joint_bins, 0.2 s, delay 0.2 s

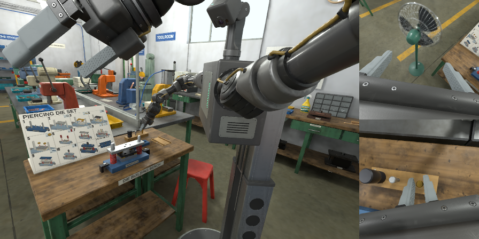R joints 75 71 -107 101 -37 -33 -48, 515 -537 65, 48 -20 -86, -39 -92 0, 19. L joints 28 116 14 140 -66 4 -39, 409 449 531, 80 4 -60, -6 -99 -15, 110. Torso joints 796. Base. Camera 237 702 536, -1 -96 -29, -100 -1 6

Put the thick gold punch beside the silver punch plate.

130 129 129 130 125 128 129 0 128 128 128 128 128 128 128 255 128 128 128 128
